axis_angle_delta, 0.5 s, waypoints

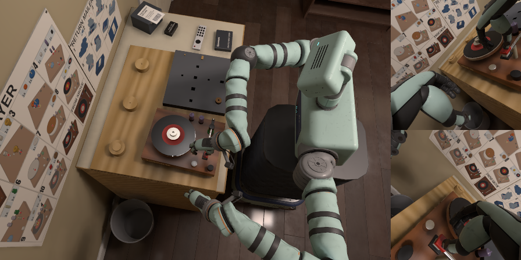R 472 187 143, 0 0 -100, 100 -7 0, 29, tips 12 19 104, 21 59 105, 6 60 106. L 457 359 164, -4 -13 -99, -94 33 0, 38, tips 12 -14 104, 18 -64 105, 3 -65 105. Base. Camera 488 503 1095, 2 -39 -92, -99 -15 4

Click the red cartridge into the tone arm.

right position: 0.4 0.1 -2.0; rotation: 0.71 -0.61 0.34 0.1; gripper: 2.7; thumb: 0.1 0.1 0.0; index: 0.0 0.0 0.0; middle: 0.0 0.0 0.0
left rotation: -0.06 -0.24 0.97 0.5; gripper: 3.8; thumb: 0.0 0.0 0.0; index: 0.0 0.0 0.0; middle: 0.0 0.0 0.0
base: 0.0 0.0 0.0
